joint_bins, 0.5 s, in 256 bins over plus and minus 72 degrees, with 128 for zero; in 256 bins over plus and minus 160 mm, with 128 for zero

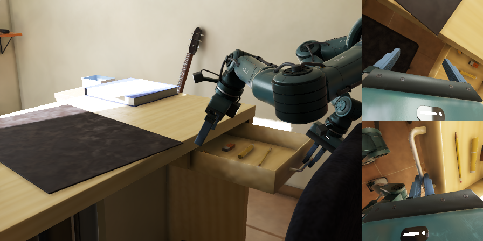R joints 75 0 -129 124 -148 85 50, 252 8 25, 44 10 -89, 90 -1 44, 10. L joints 50 73 -57 124 56 -79 -114, 441 324 174, 41 7 -91, 26 -96 4, 110. Torso joints 302. Camera -61 1156 510, 55 -78 -30, -82 -58 0

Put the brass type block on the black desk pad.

128 128 128 128 128 128 128 16 152 111 93 141 104 140 129 255 128
